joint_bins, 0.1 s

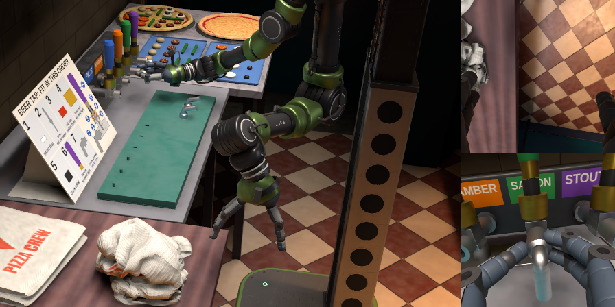R joints 30 15 42 100 -69 -31, 650 -362 84, 99 -6 -9, -6 -100 -1, 16, tips 0 -18 143, 12 14 145, -12 16 146. L joints 60 -12 115 -36 -110 -66, 182 516 111, 10 17 -98, -99 -1 -10, 126, tips 0 75 145, 12 -74 147, -12 -74 147. Torso joints 756. Base. Camera 106 1697 994, 9 -86 -50, -99 -14 6

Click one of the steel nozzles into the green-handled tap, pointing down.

127 131 122 129 128 125 2 128 129 127 128 128 128 128 129 129 128 128 128 128 128 128 255 128 128 128 128 128 128 128 128 128 128 128 128 128
